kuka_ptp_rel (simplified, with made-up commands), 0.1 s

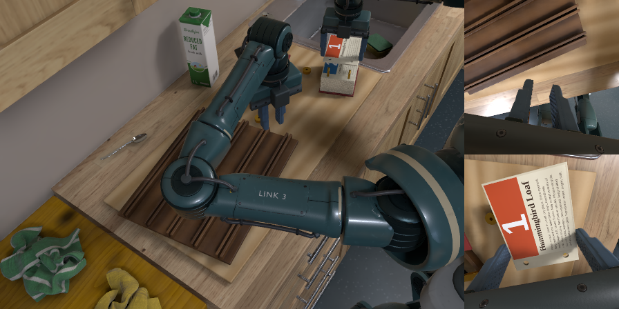R joints 97 7 -102 48 -77 86 -97, 601 -71 120, 0 0 -100, -68 -74 -1, 89. L joints 92 58 -73 115 99 -106 -123, 400 251 205, 1 0 -100, -1 -100 0, 24. Torso joints 444. Base. Camera -187 559 878, 61 -22 -76, -43 -90 -8

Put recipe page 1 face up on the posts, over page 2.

R: PTP_REL {A1 -0.11, A2 0.06, A3 -0.04, A4 0.31, A5 -0.07, A6 -0.18, A7 0.24}
R: GRIP(83.2)
